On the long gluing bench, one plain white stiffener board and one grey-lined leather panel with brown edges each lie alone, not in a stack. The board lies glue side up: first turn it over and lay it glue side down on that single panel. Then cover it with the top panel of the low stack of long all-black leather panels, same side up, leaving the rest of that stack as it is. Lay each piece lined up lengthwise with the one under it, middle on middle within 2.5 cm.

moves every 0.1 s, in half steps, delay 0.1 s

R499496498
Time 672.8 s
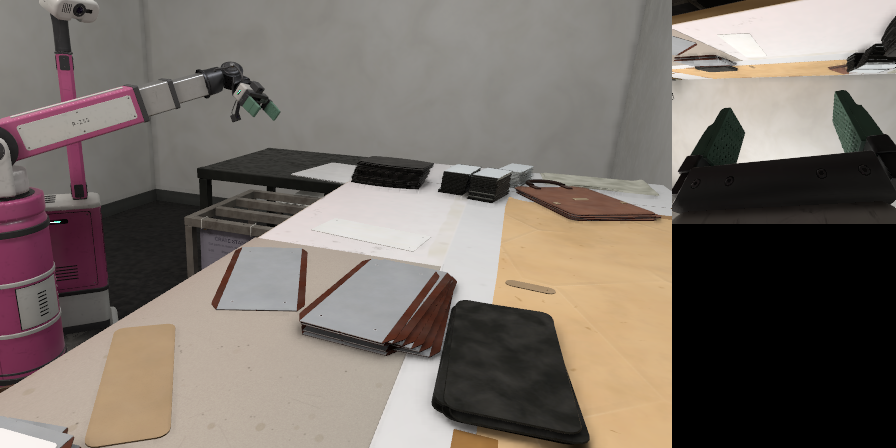C517 R447534654567557451548517586094e396512663

R502498495503502498500
R507502487507506496497
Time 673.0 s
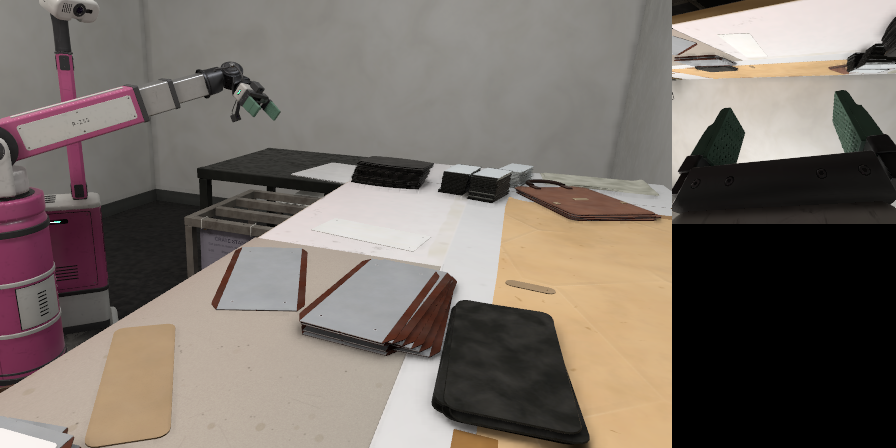C517 R448534654567557451549516586094e396512663

R516508475515512494500
R525512463523520492500
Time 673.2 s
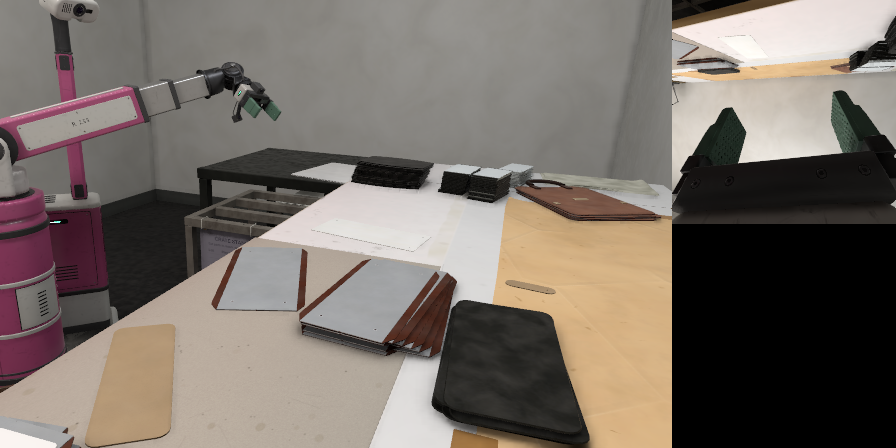C517 R450536651565558452554509584091e397513661

R533516449530528488500
R541520443535532485495
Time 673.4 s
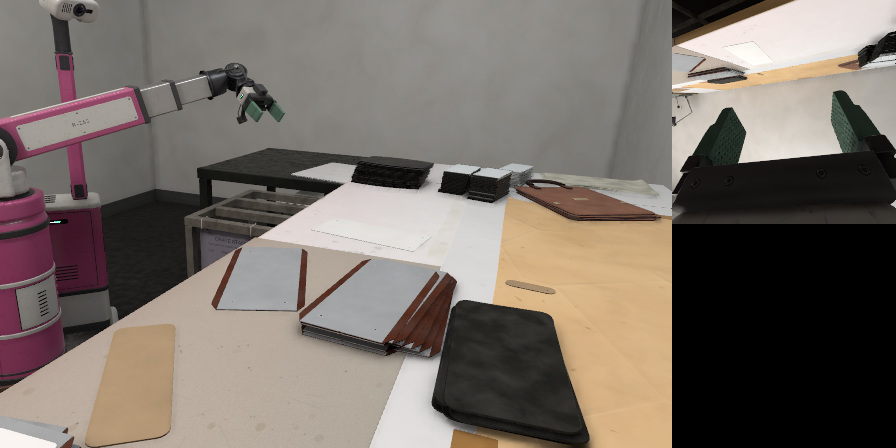C517 R453538648563560451561500580091e401514657

R545520438538536481500
R545518438538536481500
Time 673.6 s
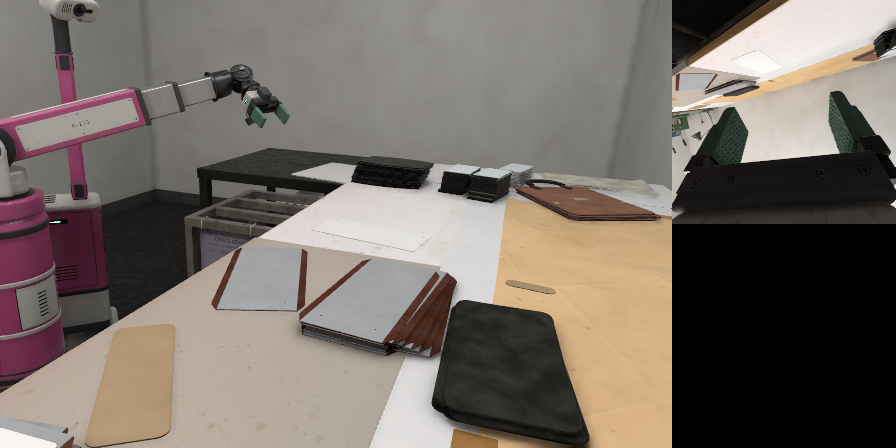C517 R458540641561563452570486570086e407515652

R544518439538538481500
R545518441536538482495
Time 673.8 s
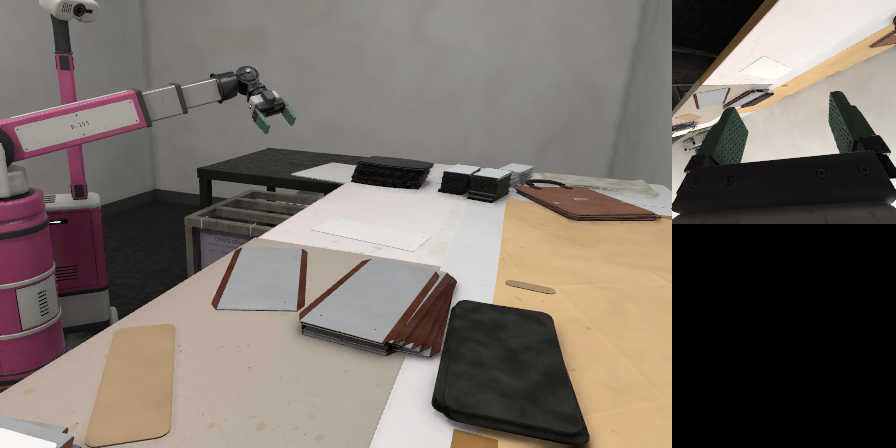C517 R464543634558566453579469554081e412515646

R546516442536538482500
R546514442536538482497
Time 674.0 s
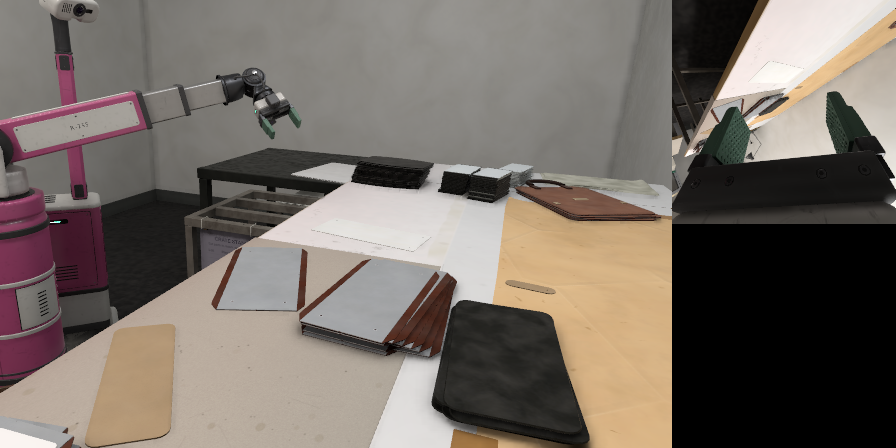C517 R467544629557568453582461542081e418516641

R546514442536538482500
R547514444536538482500
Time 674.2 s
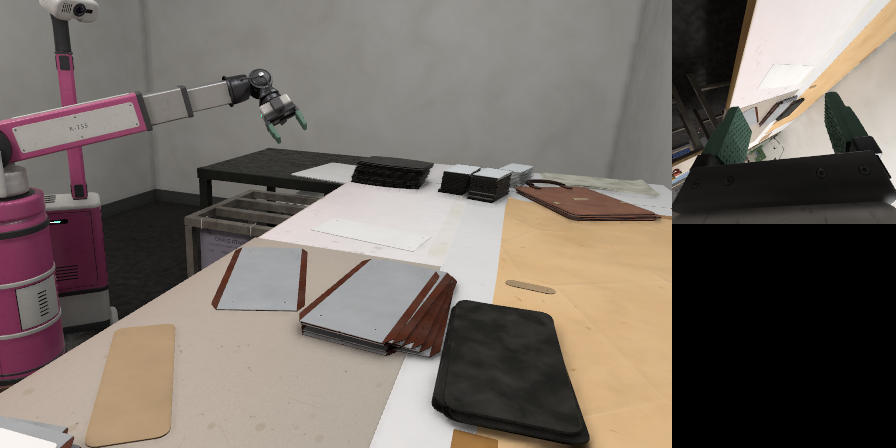C517 R472546624554570455584451525078e423517636

R547514444536540482500
R547514444533540481495
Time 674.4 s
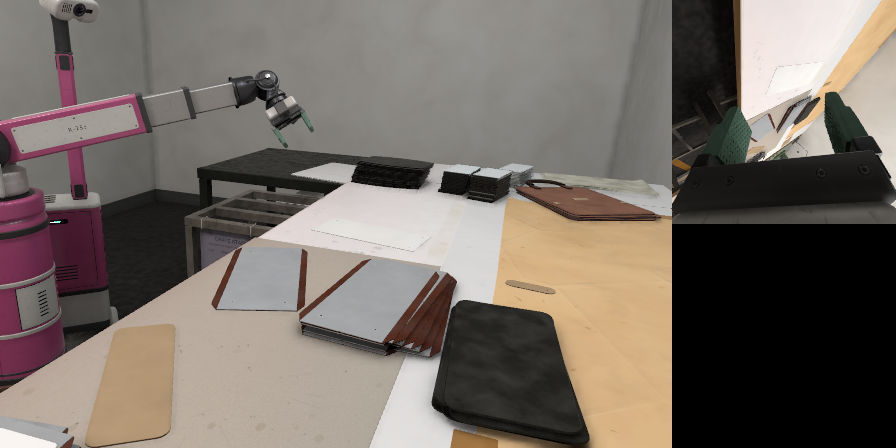C517 R477548618553573456583444506078e428517630

R548514446533540481500
R549516445534540483500
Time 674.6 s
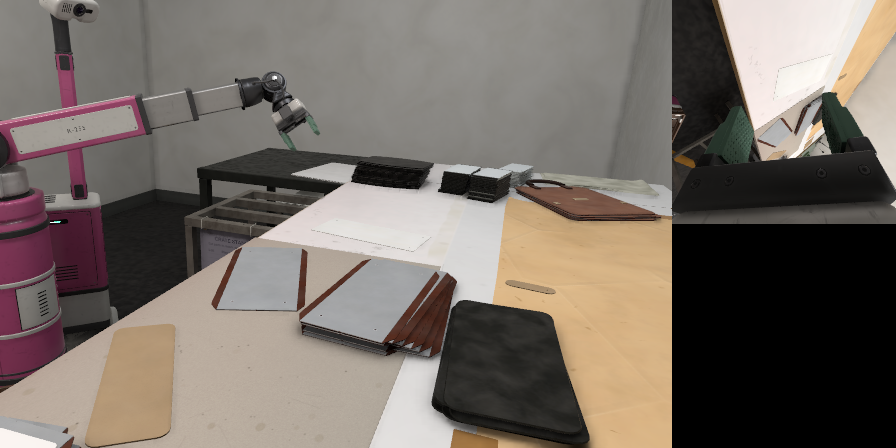C517 R482550613551575458578439488073e434518625

R549516445534540483500
R548516446534540483495
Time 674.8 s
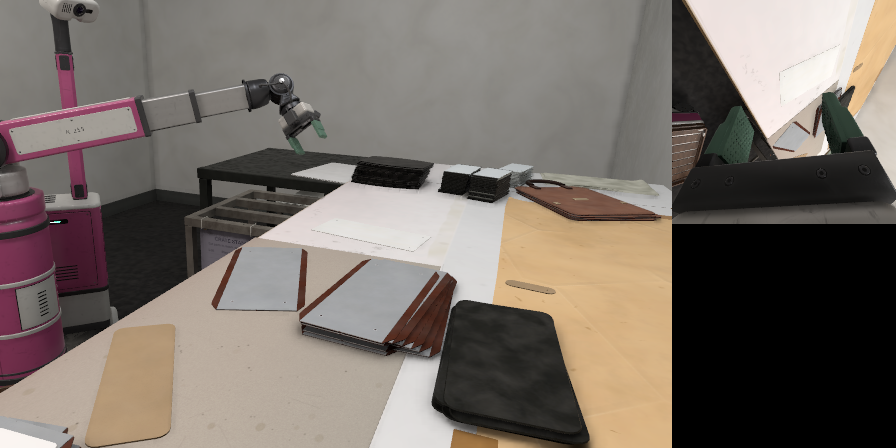C517 R488552607549577460572438469073e440519619

R548516446532542484500
R549518448532542484500
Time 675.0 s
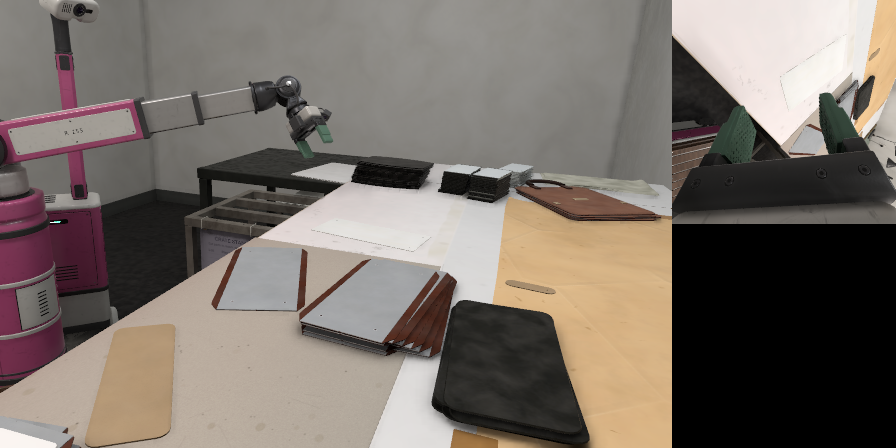C517 R493554602548579462562439451068e445519614

R550520449532542484500
R549522448532542484495
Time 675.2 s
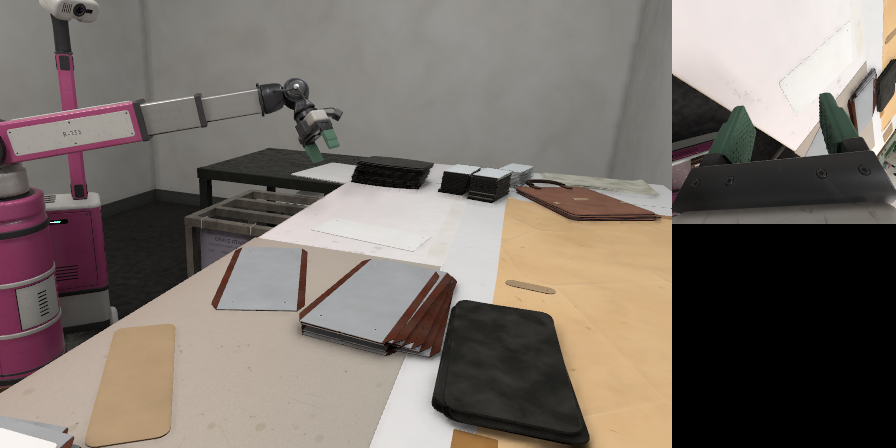C517 R498557596547581464550442436068e451521608

R551522448531544485500
R551524448531544485497
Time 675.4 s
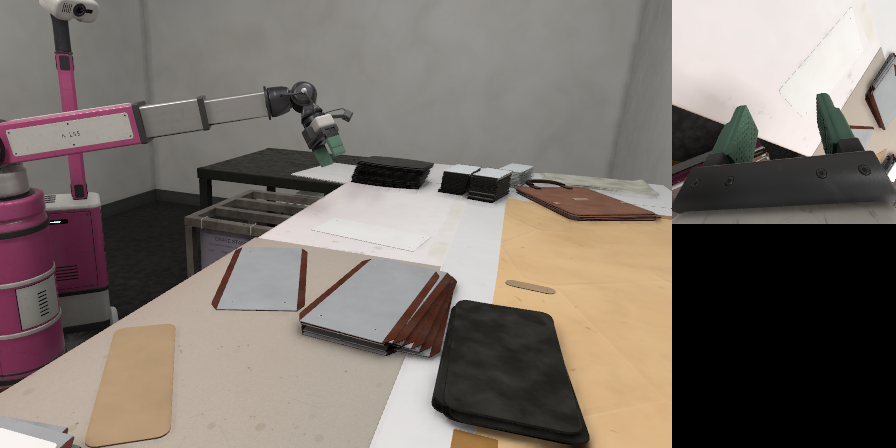C517 R504559591546582466536448423063e457522603

R550526449532544487500
R549528448532542487500
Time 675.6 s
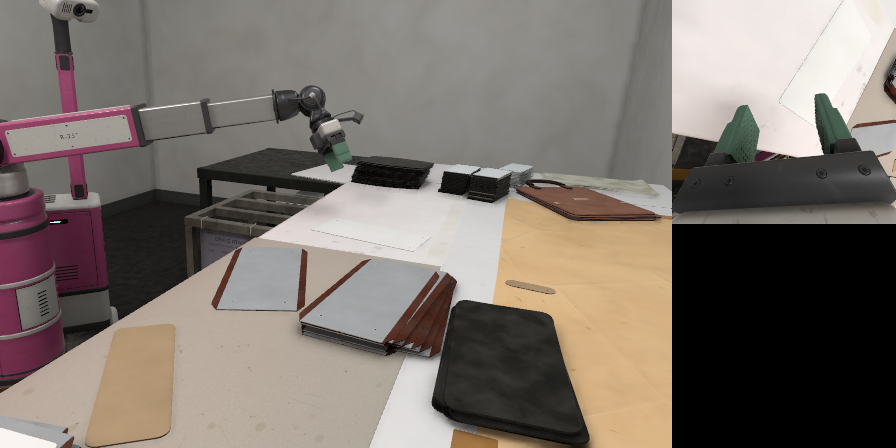C517 R509562586544584468520456413060e463524598

R550530449532544487500
R551532451532544487495
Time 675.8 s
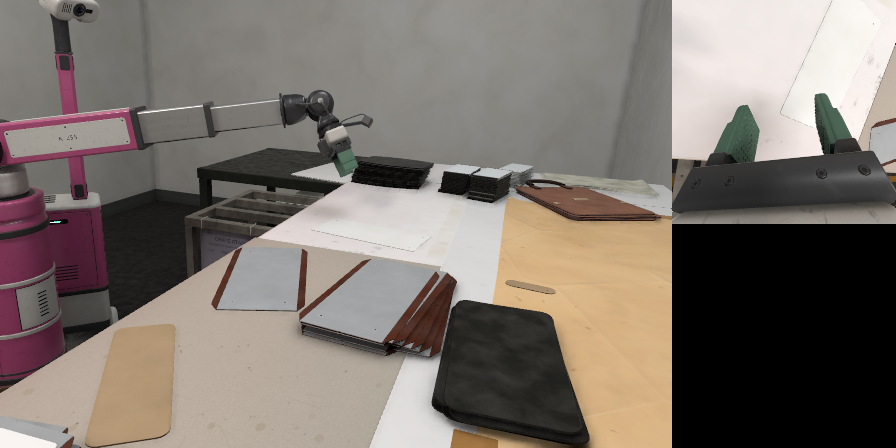C517 R514566581543585471504466406060e468527592

R552532450530544488500
R552534450531544490500
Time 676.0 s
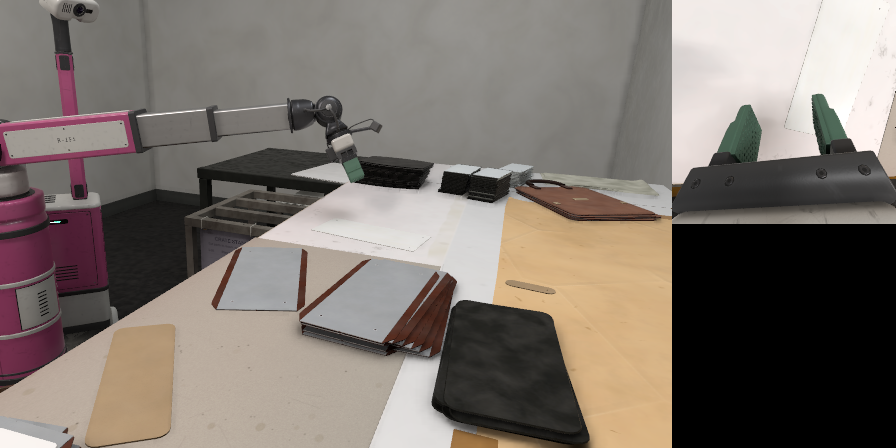C517 R520570576543587474488477404055e474529587

R551536451529544491500
R549538452527542492497
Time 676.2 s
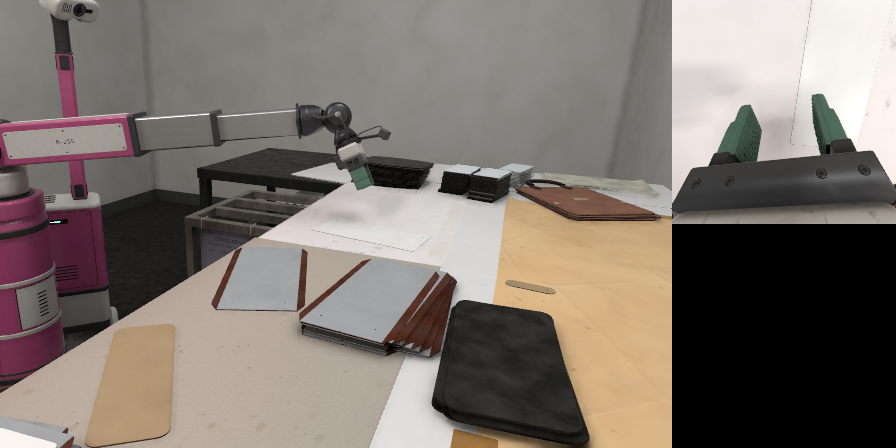C517 R525574571541588476472488405055e480532581

R545540454523536492500
R542544456519526494500
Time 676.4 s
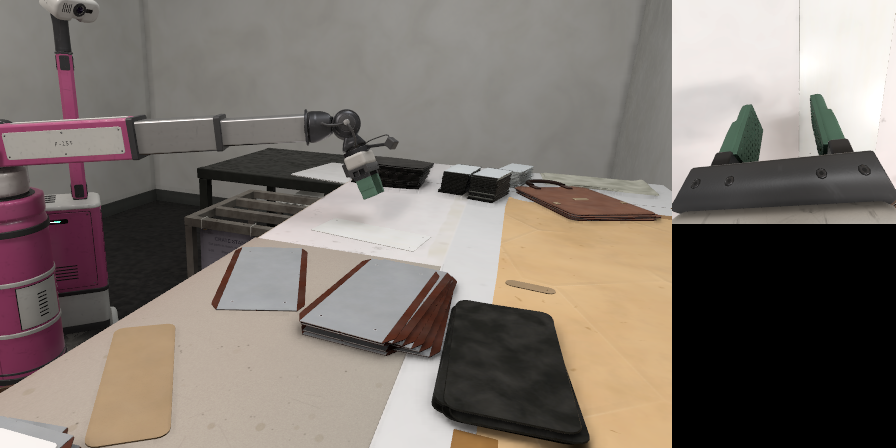C517 R530578566541589479459497409052e485536576

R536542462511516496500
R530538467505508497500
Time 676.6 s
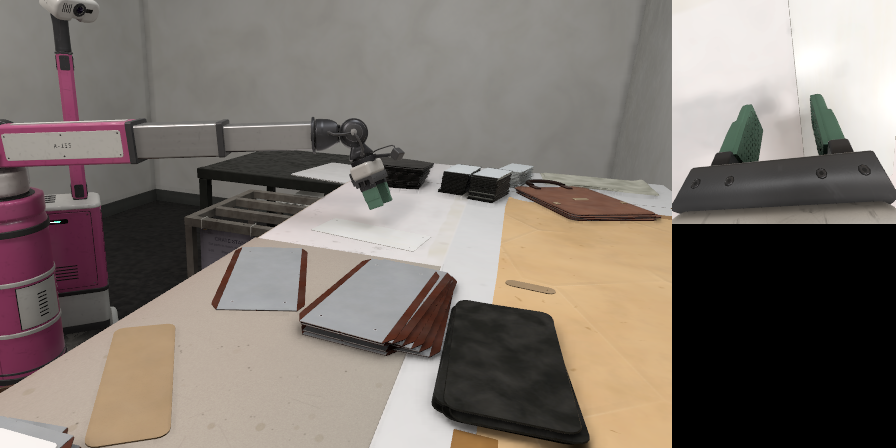C517 R534583562541589480453502412052e489540571

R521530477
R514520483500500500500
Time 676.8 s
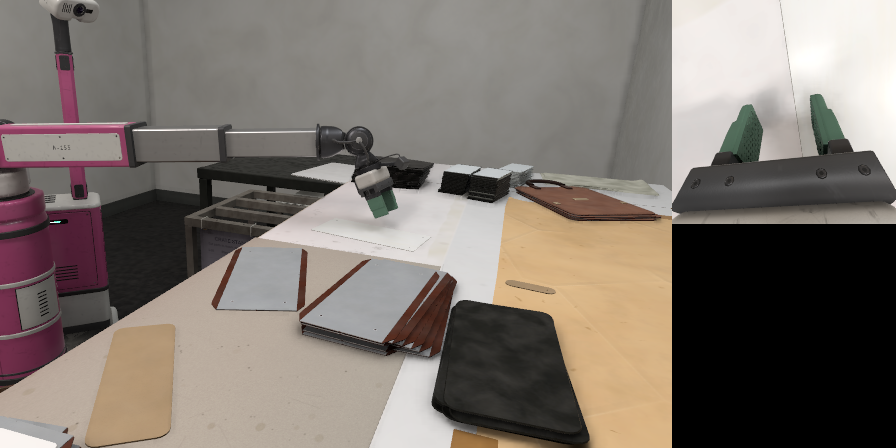C517 R537587560541589480452503412052e492543569

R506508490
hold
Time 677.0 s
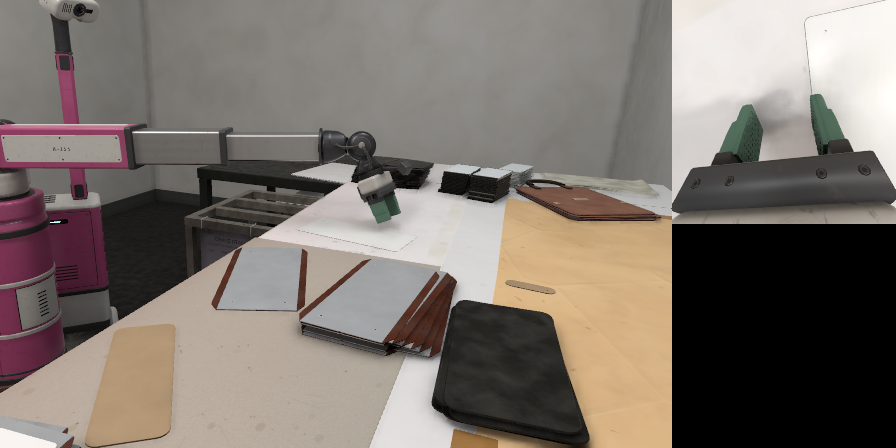C517 R538589559541589480452503412052e493545568

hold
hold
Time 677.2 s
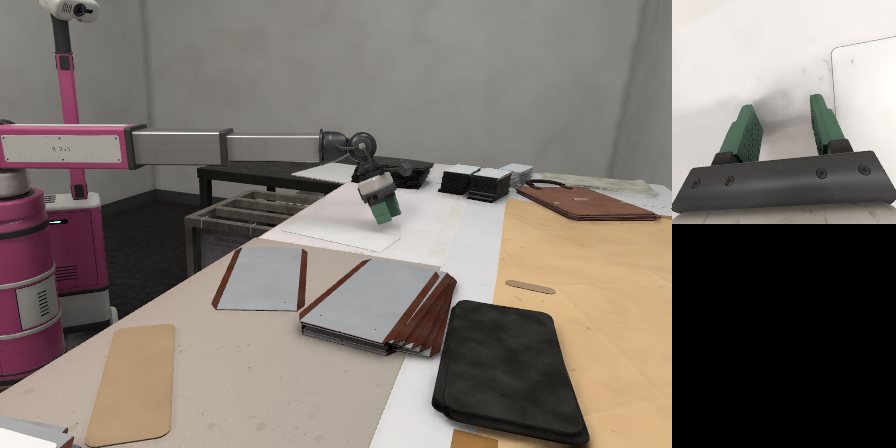C517 R538588559541589480452503412052e493545568

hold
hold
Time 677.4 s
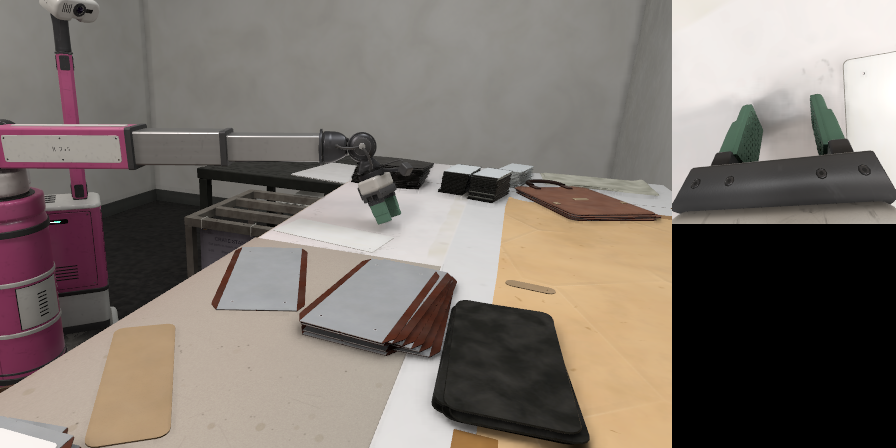C517 R538588559541589480452503412052e493545568

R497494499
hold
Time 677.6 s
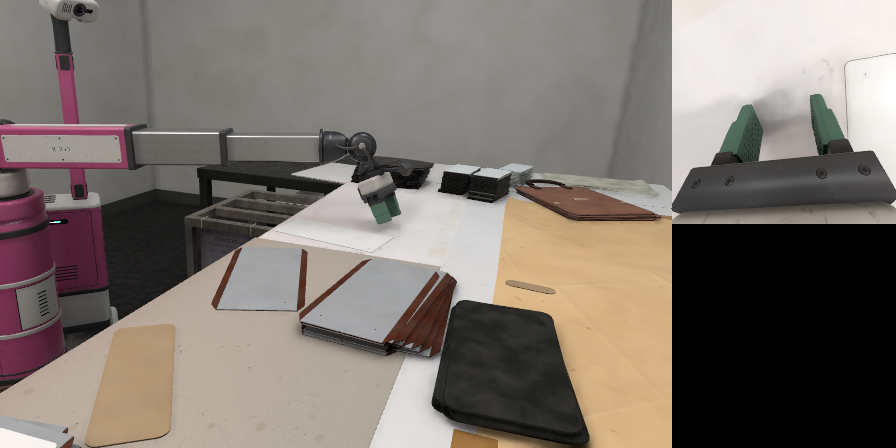C517 R538588559541589480452502412052e493545568

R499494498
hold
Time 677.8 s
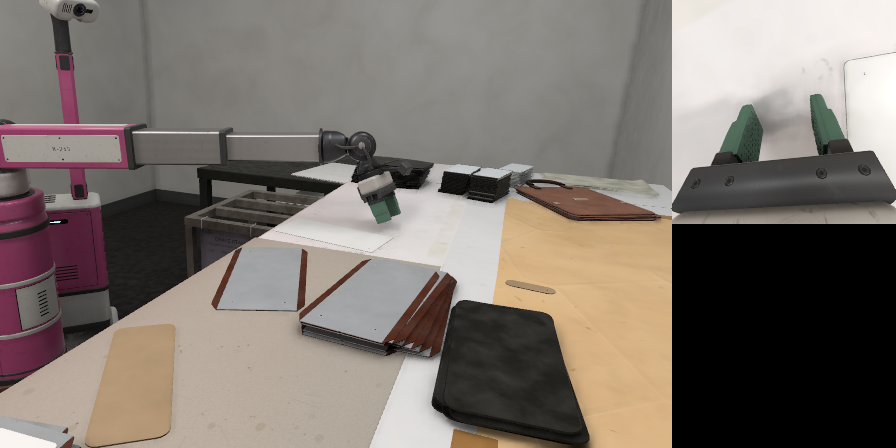C517 R538588559541589480452502412052e493544568

hold
R485496497
R469494494
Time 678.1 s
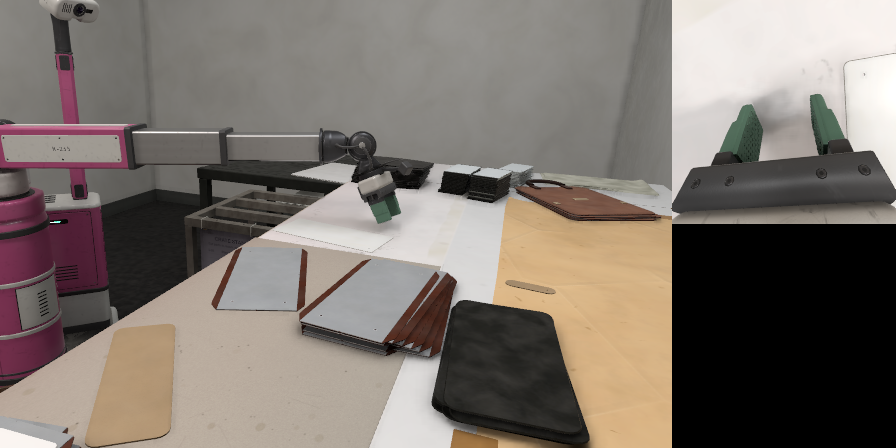C517 R536588559541589480452502412052e492544568

R446492489
R429492487501502502500
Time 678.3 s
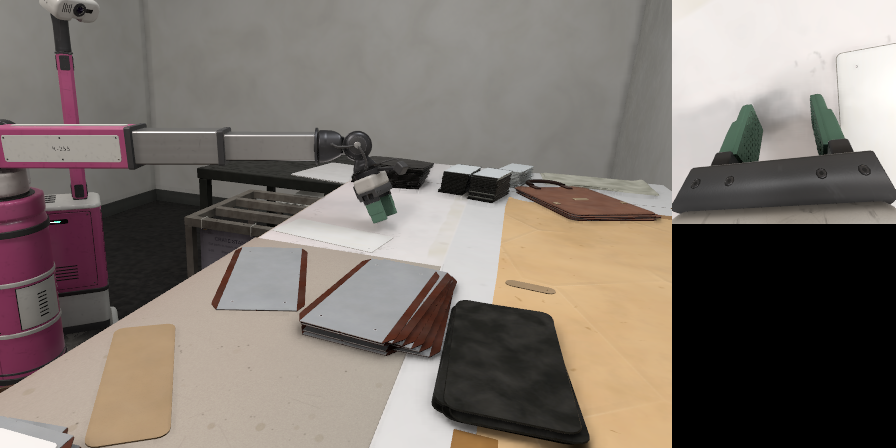C517 R532587558541589480452502412052e487544567

R421496485
R423502486
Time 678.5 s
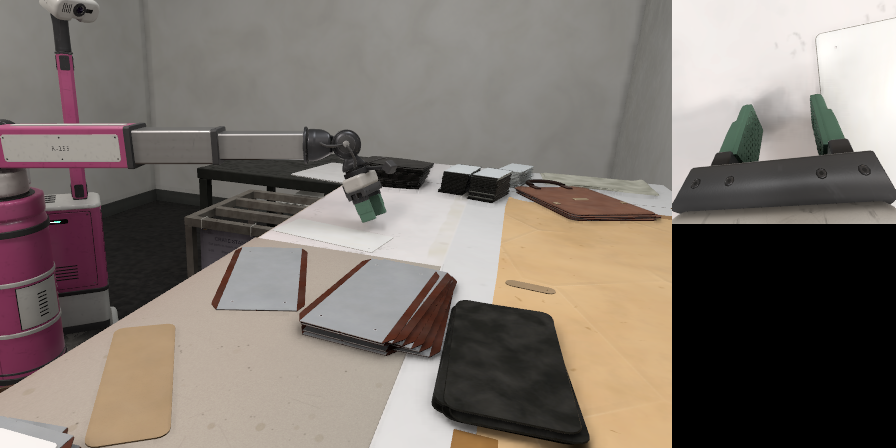C517 R524587556540590480451502413052e479543566

R441504489
R462504494501500502500
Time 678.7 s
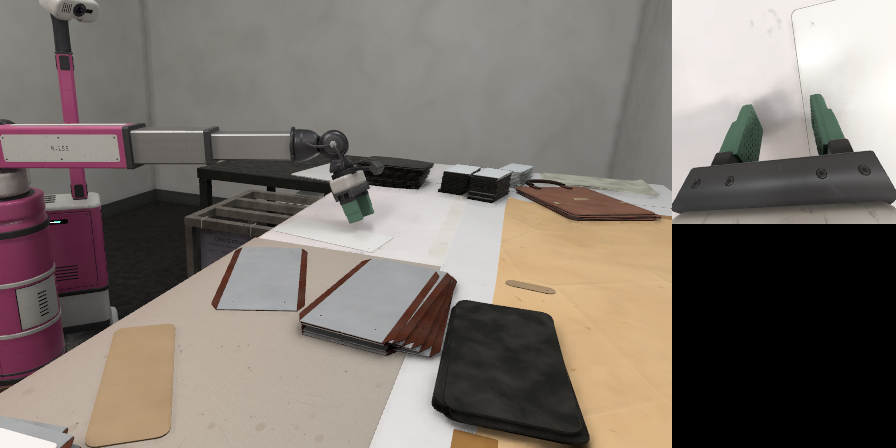C517 R517588555540590480451502413052e472544565

R482502496
hold
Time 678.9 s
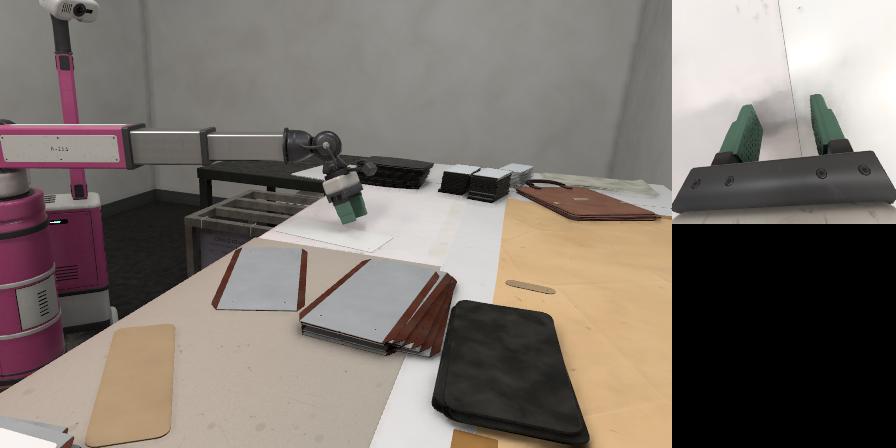C517 R515589555539590480451502413052e471545565

hold
hold
R499498498
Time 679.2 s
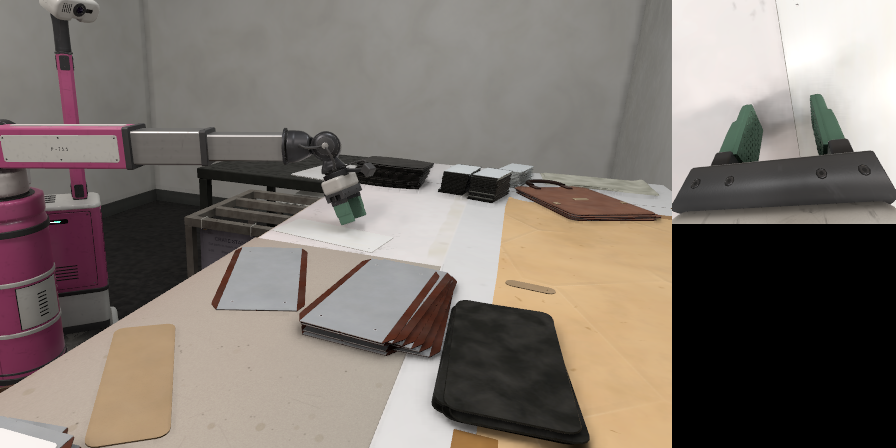C517 R515589555539590480451502413052e471545565

R498502497
R498506497
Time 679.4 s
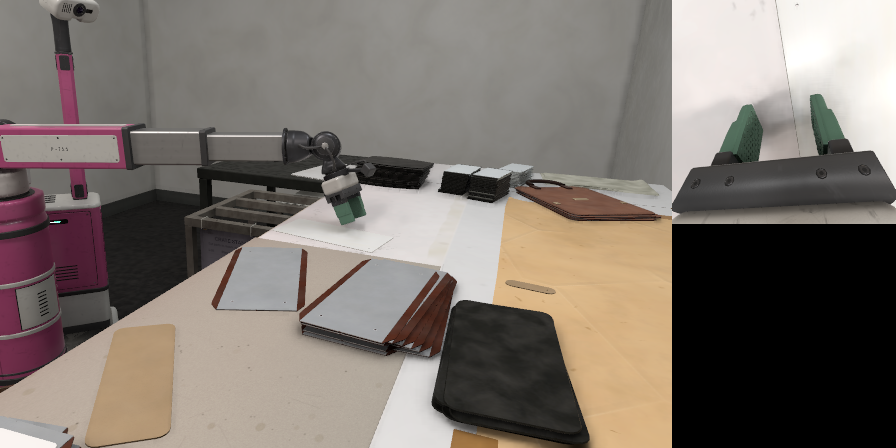C517 R515589555539590480451502413052e471545565

R497508499
R497508499
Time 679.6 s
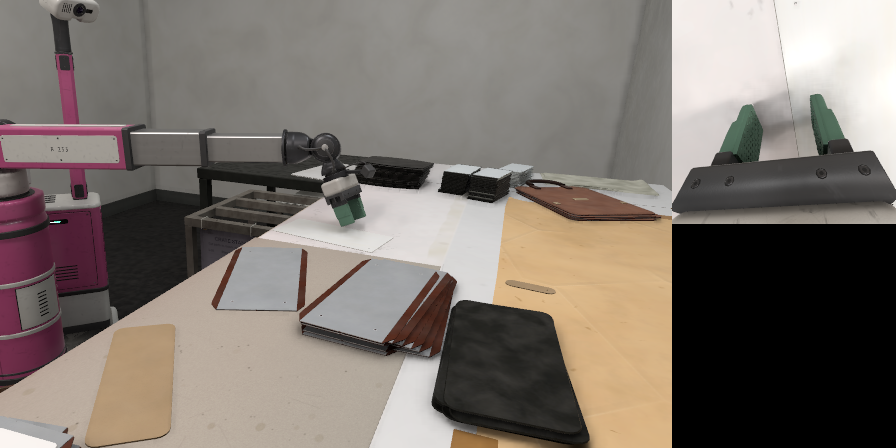C517 R515590554539590480451502413052e471546565

R499508498
R499508498
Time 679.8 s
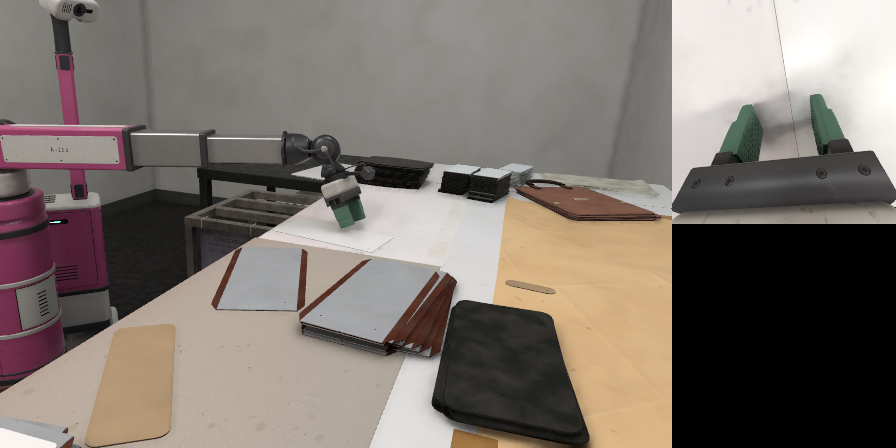C517 R515591554539590480451502413052e470547564

R499508498
R499496498
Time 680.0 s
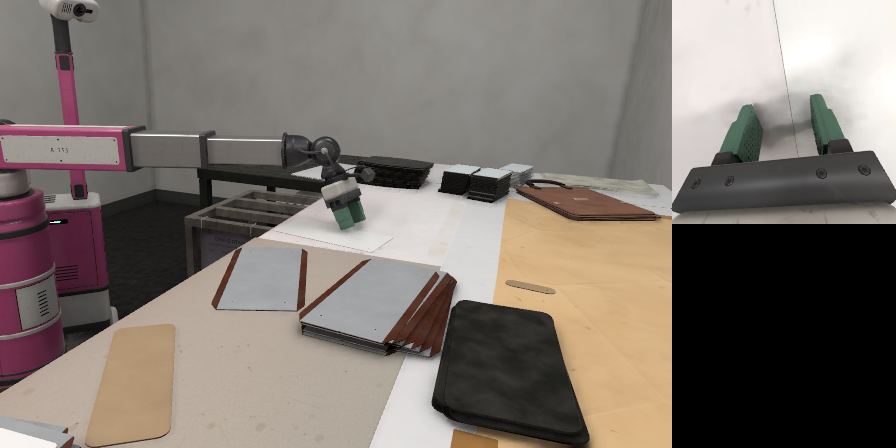C517 R515592554539590480451502413052e470548565

hold
hold
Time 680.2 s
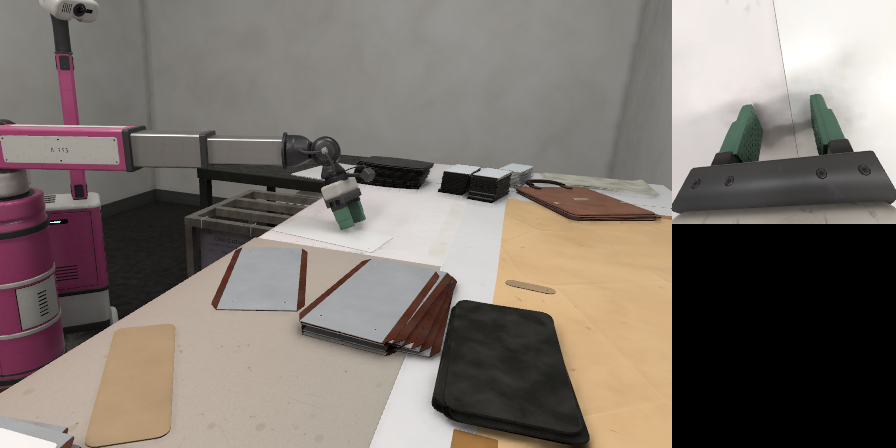C517 R515592554539590480451502413052e471547564

hold
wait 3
R497486499
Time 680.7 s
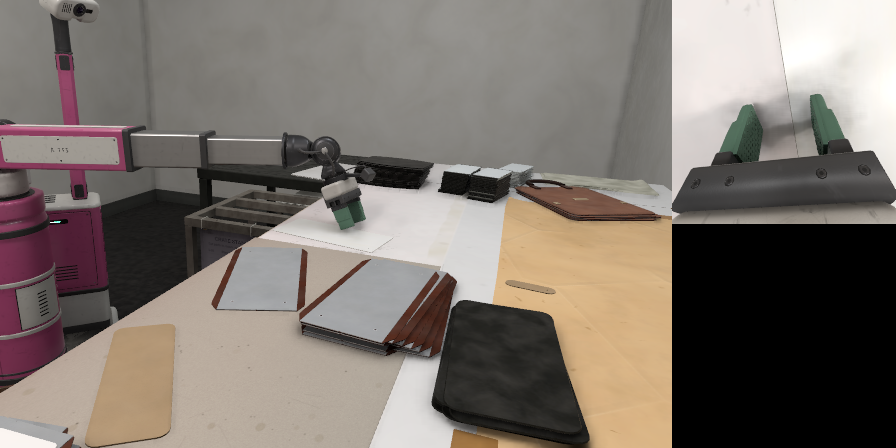C517 R515592554539590480451502413052e471547564

R495470496
R491448489
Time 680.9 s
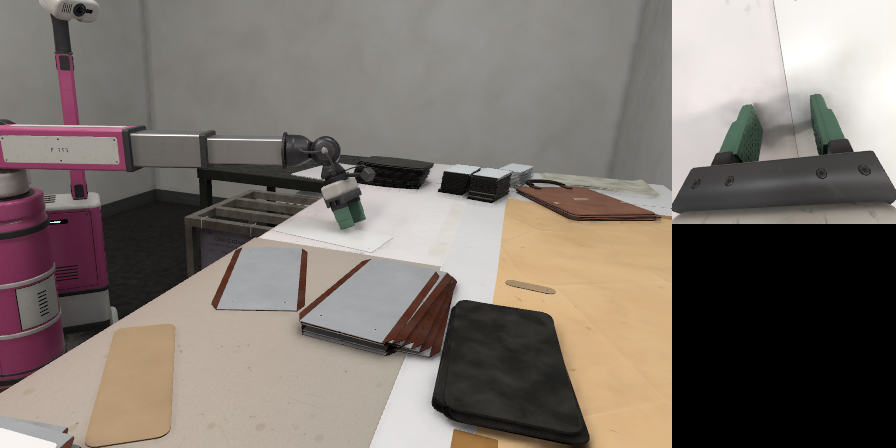C517 R515590554539590480451502413052e470545564

R488430479
R481422467498500501500
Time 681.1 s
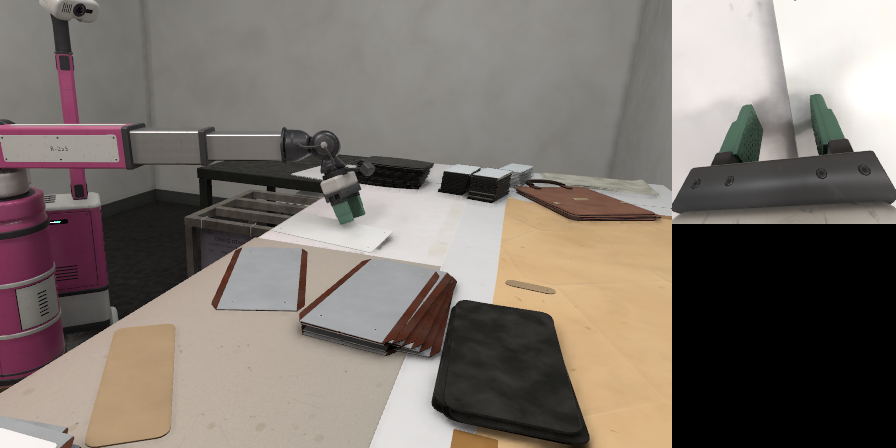C517 R514584553539590480451502413052e469539563

R475424455497500502496
R470434446
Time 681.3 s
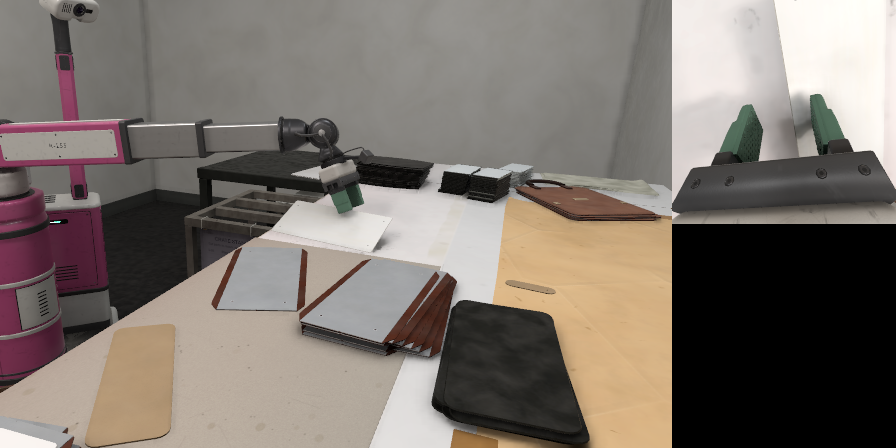C517 R512577549539590480451501413052e467532559

R468448442497500499483
R467466445
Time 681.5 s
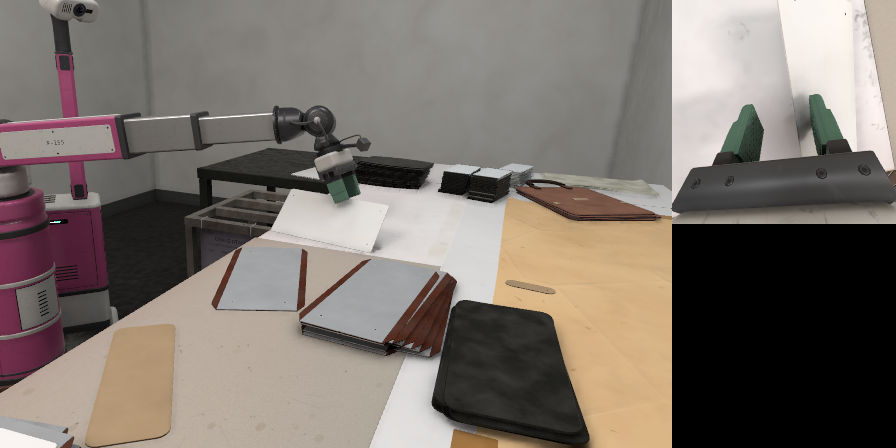C517 R509570544538590479451501413036e464528554

R470478450500500500486
R475486455
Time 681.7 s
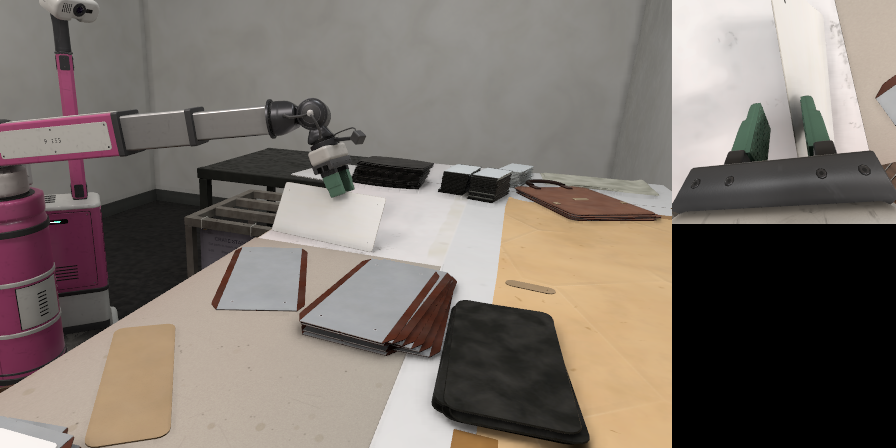C517 R506568538539590479451500413022e461526550

R476492456500500500487
R477494458
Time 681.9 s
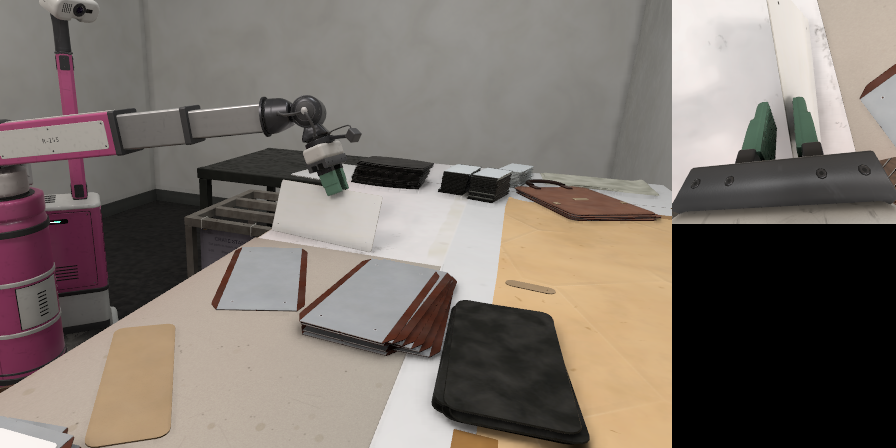C517 R503566534538590479451501413009e459525546

R477496458500500500495
R480498465500500500494
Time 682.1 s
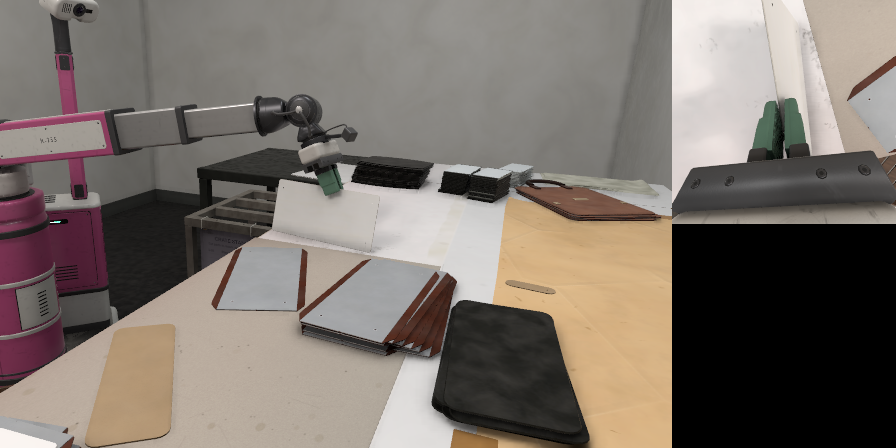C517 R501566530538590479451500413003e457524542

R487502477
R491502484
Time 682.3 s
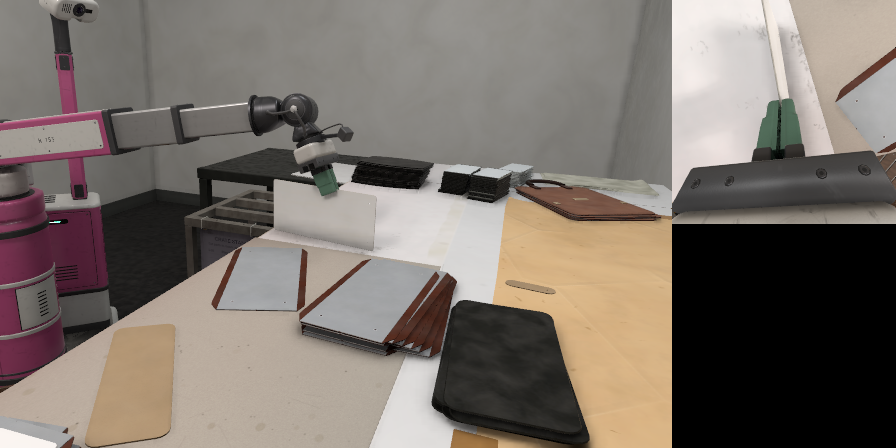C517 R499565527539590479451501413001e455524540

hold
hold
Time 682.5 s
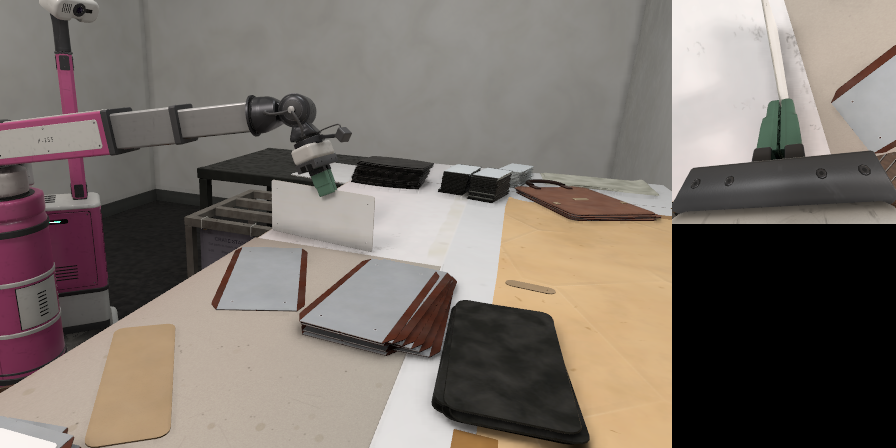C517 R499565526539590480451501413001e455525540

hold
R497492495500502500500
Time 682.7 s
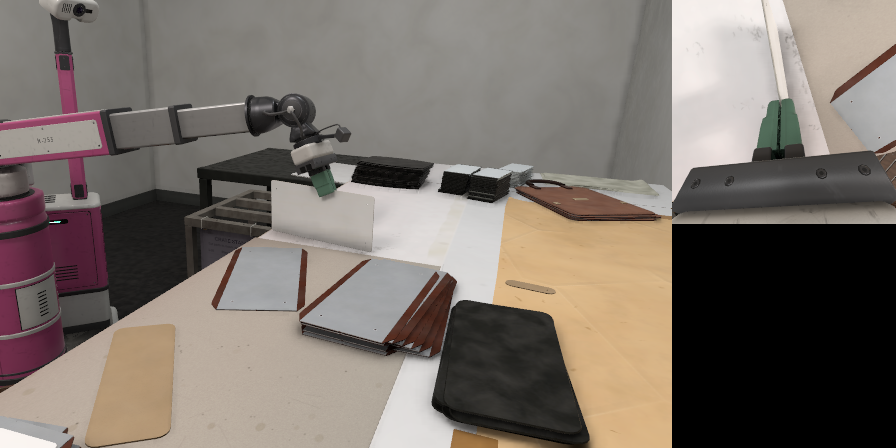C517 R499565525539590480451501413001e455525539

R495480491502504499500
R492466482503508498500
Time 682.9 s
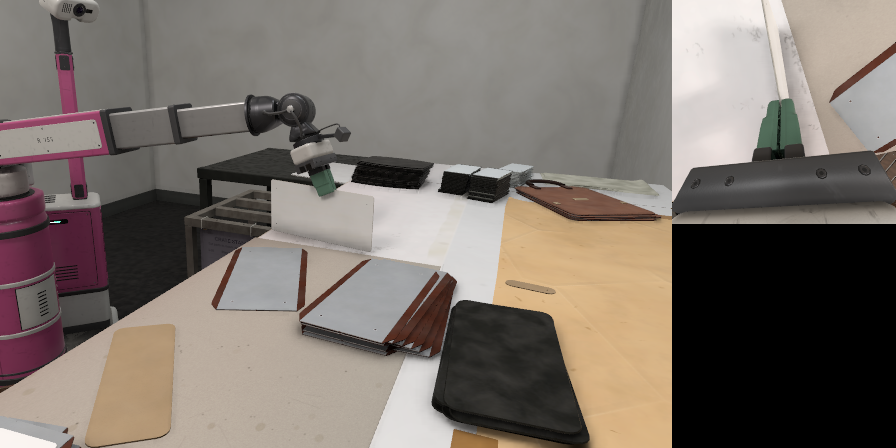C517 R498564525539590480450502413001e455523539

R489458472506514494500
R484458459509520492500
